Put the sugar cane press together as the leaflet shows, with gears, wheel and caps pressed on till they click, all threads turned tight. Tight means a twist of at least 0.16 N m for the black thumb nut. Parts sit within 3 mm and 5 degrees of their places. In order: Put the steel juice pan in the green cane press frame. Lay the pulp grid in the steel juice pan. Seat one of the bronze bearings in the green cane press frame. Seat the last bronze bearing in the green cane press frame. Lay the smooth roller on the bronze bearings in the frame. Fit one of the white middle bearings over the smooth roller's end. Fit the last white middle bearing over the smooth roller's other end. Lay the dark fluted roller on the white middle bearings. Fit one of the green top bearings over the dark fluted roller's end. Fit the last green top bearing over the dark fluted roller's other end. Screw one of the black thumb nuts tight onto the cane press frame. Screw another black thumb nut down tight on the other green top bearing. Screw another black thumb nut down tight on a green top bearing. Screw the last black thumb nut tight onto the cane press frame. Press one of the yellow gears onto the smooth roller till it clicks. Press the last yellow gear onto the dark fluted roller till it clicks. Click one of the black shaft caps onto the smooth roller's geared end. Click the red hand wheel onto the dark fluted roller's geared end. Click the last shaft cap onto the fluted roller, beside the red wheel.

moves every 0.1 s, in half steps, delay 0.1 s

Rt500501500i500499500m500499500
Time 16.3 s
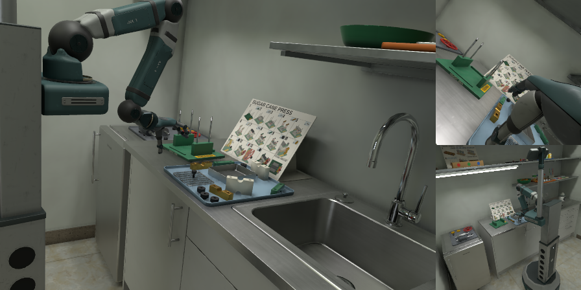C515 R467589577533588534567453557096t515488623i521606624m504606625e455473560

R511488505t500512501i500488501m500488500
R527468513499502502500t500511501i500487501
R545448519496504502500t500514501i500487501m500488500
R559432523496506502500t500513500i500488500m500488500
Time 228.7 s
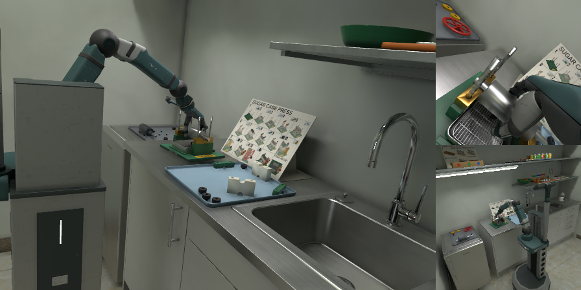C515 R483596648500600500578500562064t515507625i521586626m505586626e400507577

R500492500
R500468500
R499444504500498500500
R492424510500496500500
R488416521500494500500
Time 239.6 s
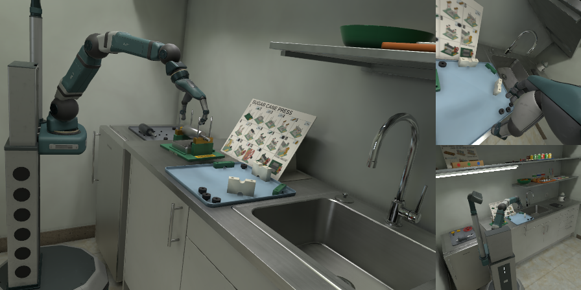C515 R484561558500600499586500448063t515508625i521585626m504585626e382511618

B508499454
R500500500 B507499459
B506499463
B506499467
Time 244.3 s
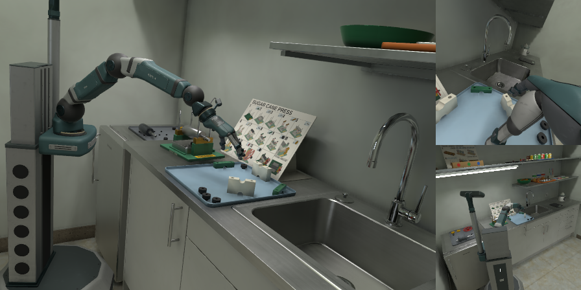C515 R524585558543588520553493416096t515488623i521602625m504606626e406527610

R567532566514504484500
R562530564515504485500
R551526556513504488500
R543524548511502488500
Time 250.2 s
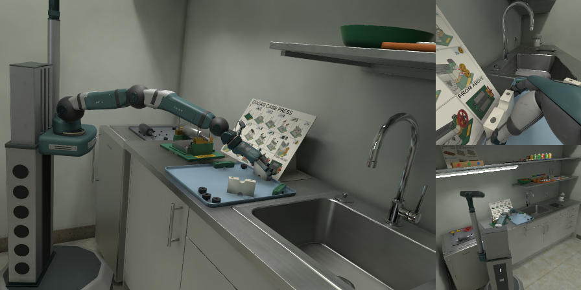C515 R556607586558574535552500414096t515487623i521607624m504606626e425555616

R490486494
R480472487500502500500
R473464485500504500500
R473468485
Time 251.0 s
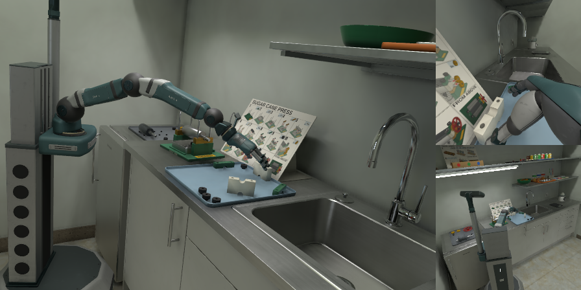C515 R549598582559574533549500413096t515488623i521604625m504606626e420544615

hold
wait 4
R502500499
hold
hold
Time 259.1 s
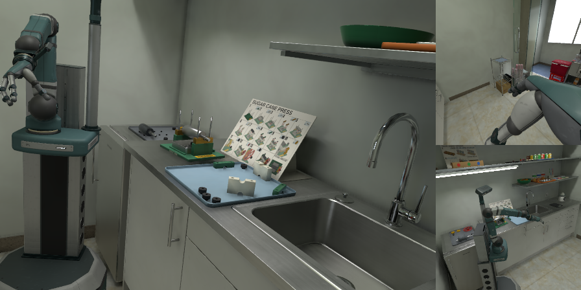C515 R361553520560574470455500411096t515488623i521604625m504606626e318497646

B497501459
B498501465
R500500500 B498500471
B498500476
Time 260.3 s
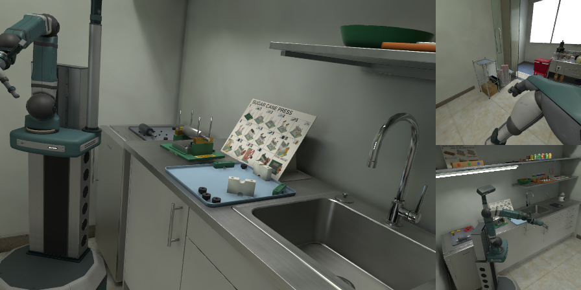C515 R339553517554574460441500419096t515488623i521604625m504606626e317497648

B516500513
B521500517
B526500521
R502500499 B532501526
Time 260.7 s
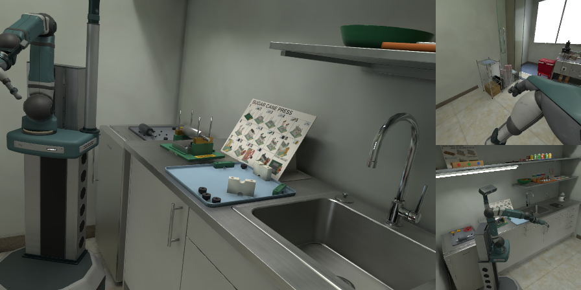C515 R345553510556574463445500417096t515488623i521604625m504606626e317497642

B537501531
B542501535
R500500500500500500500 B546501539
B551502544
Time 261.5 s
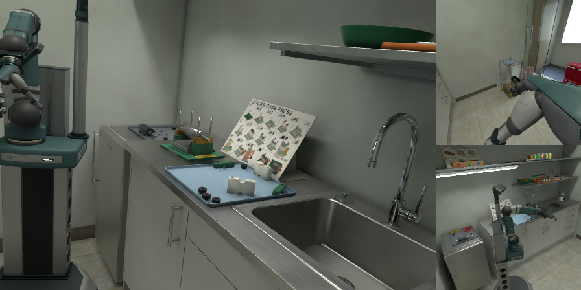C515 R380553480564574478467500406096t515488623i521604625m504606626e319497603

B568504558
B570504562
R502500500 B572504562
B573504563
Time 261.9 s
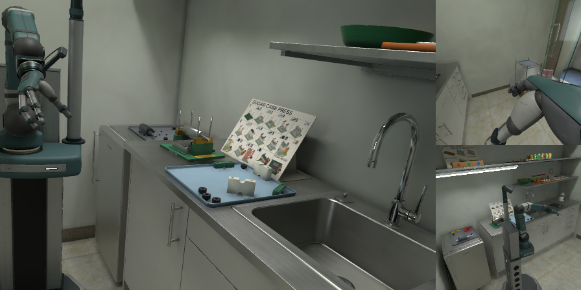C515 R409553464567574490485500401096t515488623i521604625m504606626e327497574

B575505565
R502500500 B575505566
B575505564
B575505564
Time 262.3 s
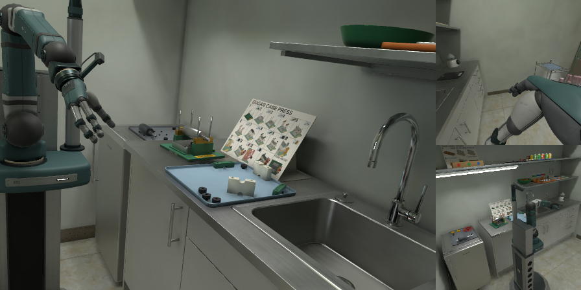C515 R443553453567574503504500400096t515488623i521604625m504606626e341497545

B574505563
B572505562
B571505561
B569504559
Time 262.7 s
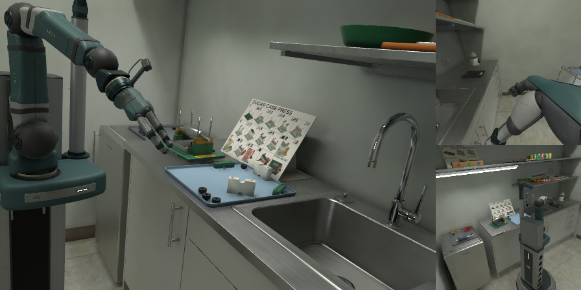C515 R478553449565574516524500403096t515488623i521604625m504606626e361497519

B567504556
B564504554
B561504552
B557503547
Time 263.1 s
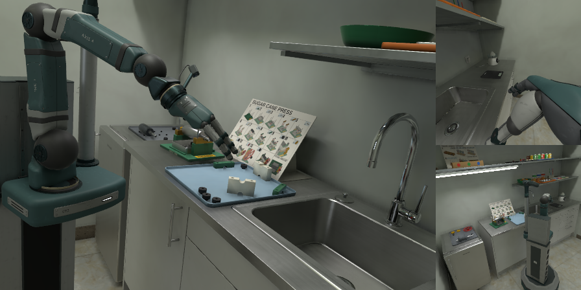C515 R511553451562574527540500408096t515488623i521604625m504606626e383497500

B553503543
B548502539
B544502535
R498500499 B539502531
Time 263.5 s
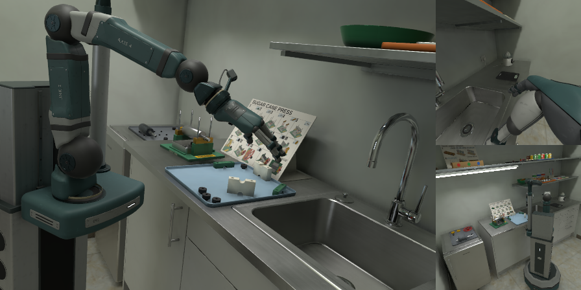C515 R535553456557574535552500415096t515488623i521604625m504606626e403497487

B534501527
B529501521
B524501517
R499498499 B518500512
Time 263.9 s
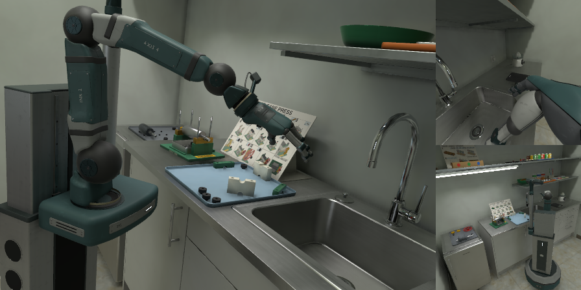C515 R550553462554574540560500420096t515488623i521604625m504606626e417497480

B512500507
B507500505
hold
hold
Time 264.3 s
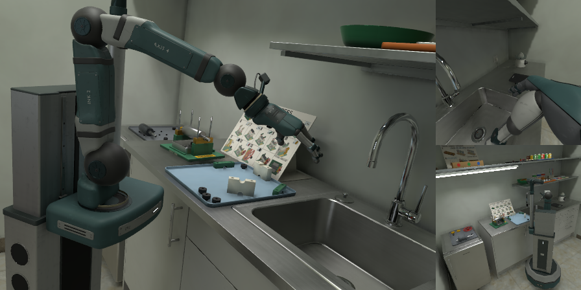C515 R555553462553574541561500421096t515488623i521604625m504606626e422497478

hold
hold
hold
hold
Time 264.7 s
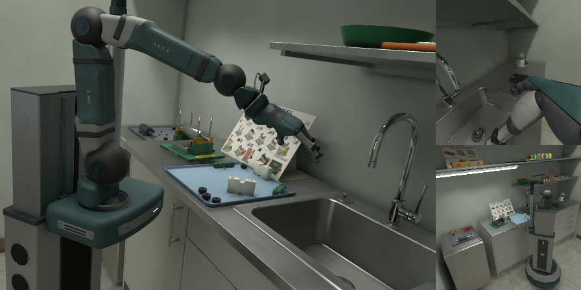C515 R555553462553574541561500421096t515488623i521604625m504606626e422497478

R500500500
hold
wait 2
E506501
E524505
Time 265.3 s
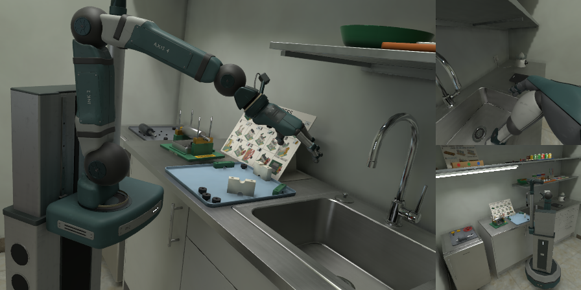C515 R555553463553574541561500421096t515488623i521604625m504606626e422497478

E552510
E584517
E614523
E638527
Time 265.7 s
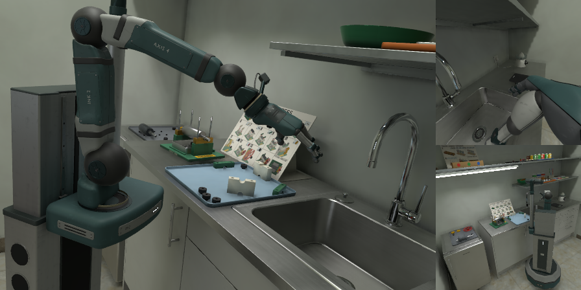C515 R555553463553574541561500421096t515488623i521604625m504606626e422497478

E653530
E658531
E653530
E637527
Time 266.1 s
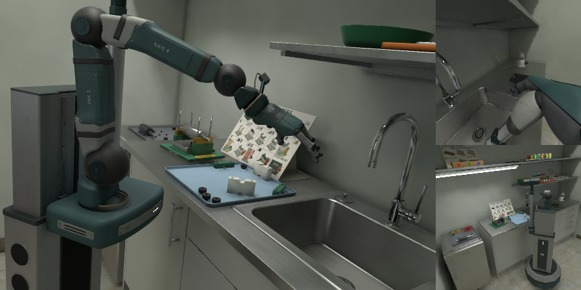C515 R555553463553574541561500421096t515488623i521604625m504606626e422497478

E613523
E582517
E548510
hold
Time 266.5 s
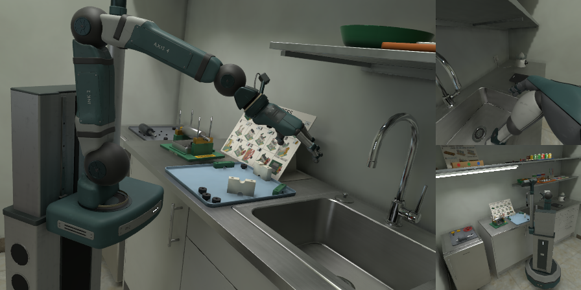C515 R555553463553574541561500421096t515488623i521604625m504606626e422497478

hold
hold
hold
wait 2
R499512523499494502500
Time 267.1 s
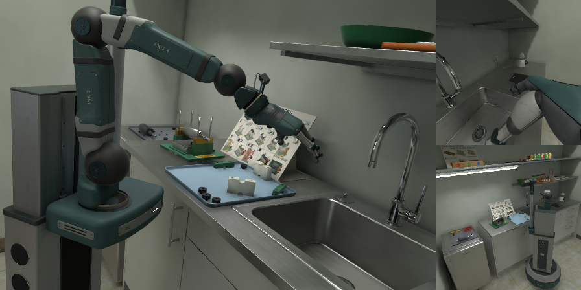C515 R555553463553574541561500421096t515488623i521604625m504606626e422497478

R498526549498486503500
R496538570495480504500
R494544583495476504500
R489548590495474504500
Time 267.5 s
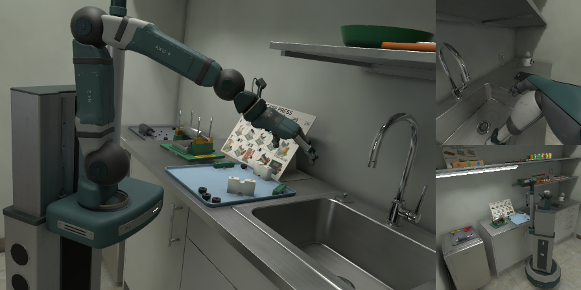C515 R554558471548576544568500427096t515488623i521604625m504606626e423497477

R486548590495474504500
R482548592497474505500
R478550592497474505500
R475550589495472504500
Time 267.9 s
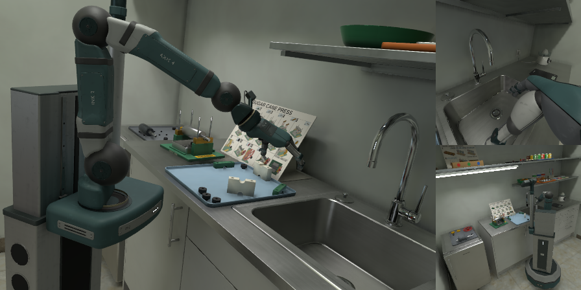C515 R551568490537579549581499441096t515488623i521604625m504606626e424497475

R470550589495472504500
R466550588495472504500
R464548587495472504500
R461548585495472504500
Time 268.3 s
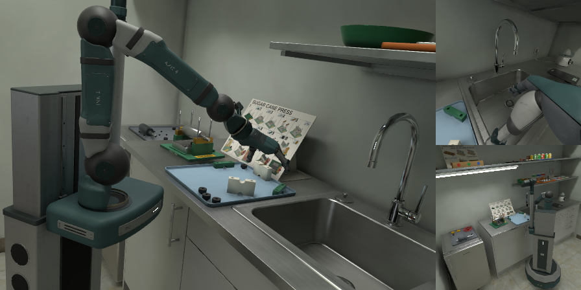C515 R545579507525582551591499458096t515488623i521604625m504606626e428497474

R460546579496474502500
R462540566496478502500
R467534555496482502500
R472526544497486501500
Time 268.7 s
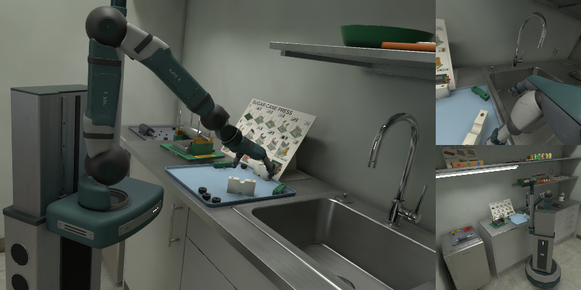C515 R536589522514585551597500475096t515488623i521604625m504606626e432496474

R480518532499490502500
R487508518500494500500
R494502508500498500500
R498500503
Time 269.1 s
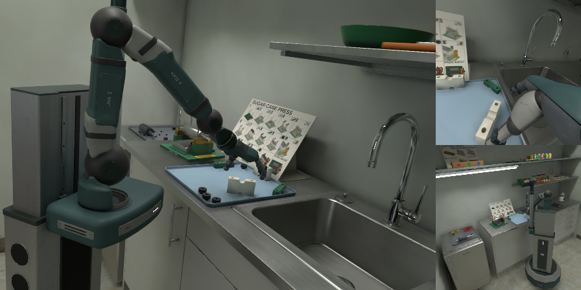C515 R532593529509586551598500483096t515488623i521604625m504606626e435496475

hold
hold
R500500500t500497499i501508497m500507499
hold
hold
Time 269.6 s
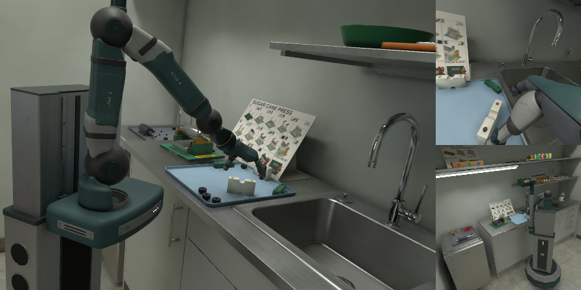C515 R532593529509586551599500483096t515487623i521605624m504608626e435496475

hold
hold
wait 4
R500520514500496500500
R501540527500494500500
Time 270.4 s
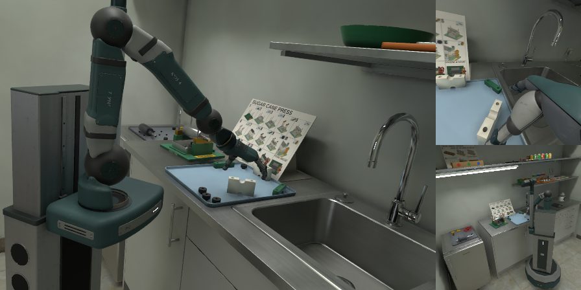C515 R532593529509586551599500483096t515485622i522612622m504613625e435496475

R503546531500494500500
R503540527500494500500
R501536523500494500500
R501530520500496500500
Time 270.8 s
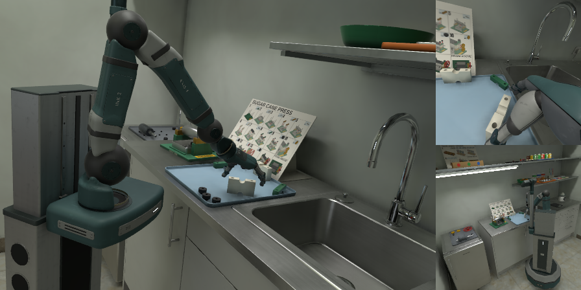C515 R532602535506586551599500487096t515485622i522612622m504613625e444497480

R499518512
hold
hold
hold
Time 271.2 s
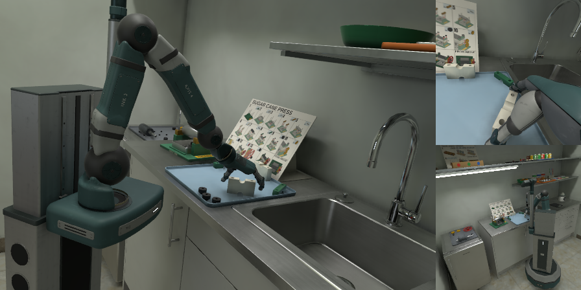C515 R532606537505586551599500489096t515485622i522612622m504613625e448497482

hold
Rt500514502i499483503m500481500
hold
Rt500510501i499489502m500485500
Rt500502501i500499501m500499501
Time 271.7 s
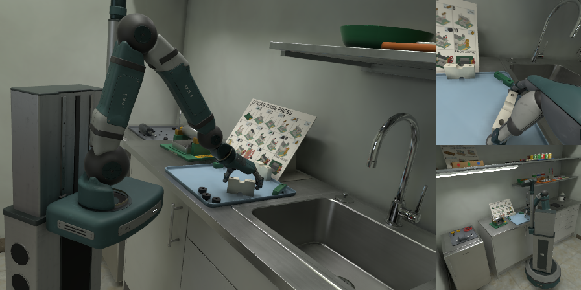C515 R532606537505586551599500489090t515494624i521599625m504599625e448497482

Rt501519503i500489502m501496501
Rt501534501i500478501m501491500
Rt502548497i499469500m500484499
Rt502547496i499468500m500483499
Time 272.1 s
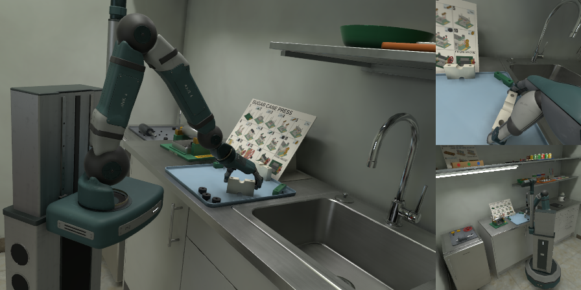C515 R532606537505586551599500489087t515496624i522598625m504599626e448497482

hold
Rt502545496
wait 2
R500498500t502544496i499469500
R500494500
R502492501t502543497m500484499
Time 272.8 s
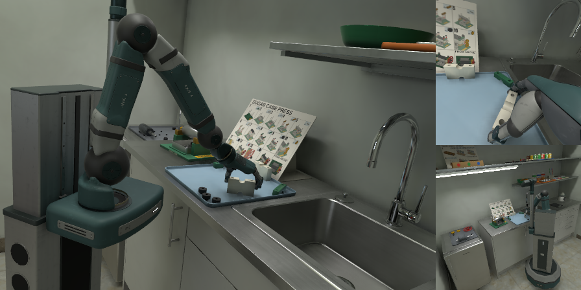C515 R532606537505586551599500489086t516497624i522598625m504598625e448497482

Rt502541497i499470500
Rt501540498i499471501m500485500
Rt501539499i499472501
Rt501538499i499473501m500486500
R498494499
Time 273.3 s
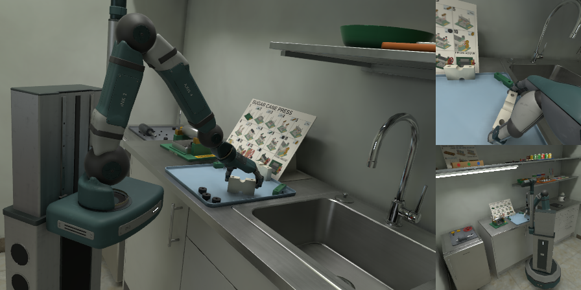C515 R532605537505586551599500489086t515497624i522598625m504599625e448497482

R498486499t502541498i499471501m500485500
R500476500
R500466500
R500466500
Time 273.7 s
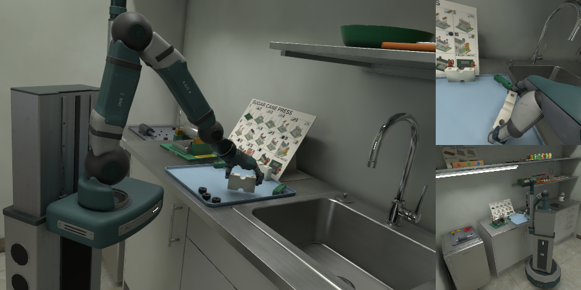C515 R532601537505586551599500489086t515497624i522598625m504598625e445497481

R498472499
R500482500
R500490500
Rt503540498
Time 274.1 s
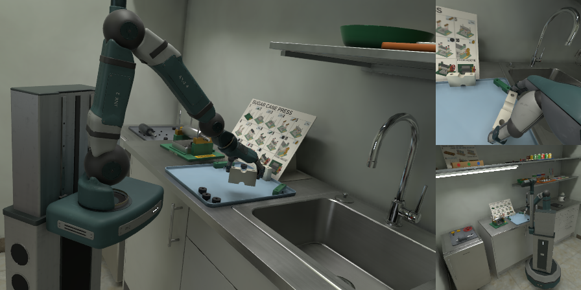C515 R532596537505586551599500489086t515497624i522598625m504598625e441496478

hold
hold
hold
B498500505
B494500518
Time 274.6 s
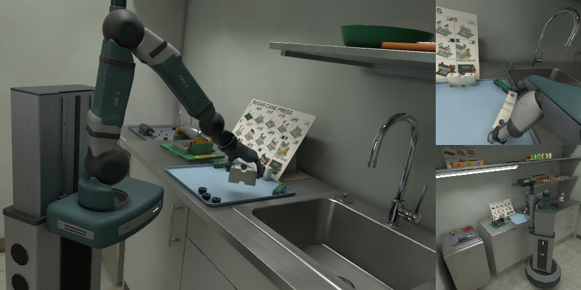C515 R532596537505586551599500489086t515497624i522598625m504598626e441496478

B488500536
R498498503 B482499551
B479499561
R497498500 B478499562
